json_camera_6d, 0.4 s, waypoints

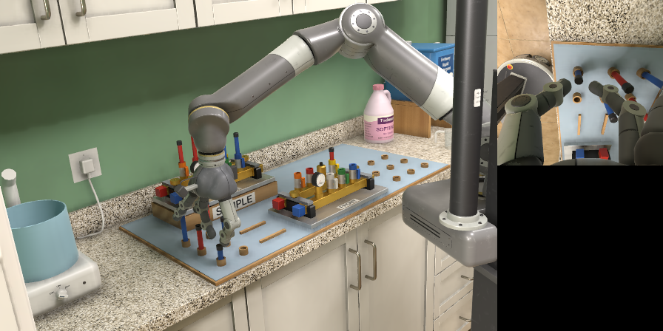R -73 159 1232, 5 94 35, -65 -24 73, 27, tips 0 -26 176, 30 125 157, 0 24 178, -30 124 157. Camera 1502, -9 -95 -31
{"arm": {"position": [-0.073, 0.159, 1.232], "rotation": [-0.762, 0.262, -0.593, -0.646, -0.237, 0.726], "gripper": 0.027, "thumb": [0.000, -0.026, 0.176], "index": [0.030, 0.125, 0.157], "middle": [0.000, 0.024, 0.178], "ring": [-0.030, 0.124, 0.157]}}

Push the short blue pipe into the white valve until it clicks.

{"arm": {"position": [-0.070, 0.183, 1.238], "rotation": [-0.762, 0.261, -0.593, -0.646, -0.237, 0.726], "gripper": 0.028, "thumb": [0.000, -0.027, 0.176], "index": [0.030, 0.125, 0.157], "middle": [0.000, 0.025, 0.178], "ring": [-0.030, 0.124, 0.157]}}
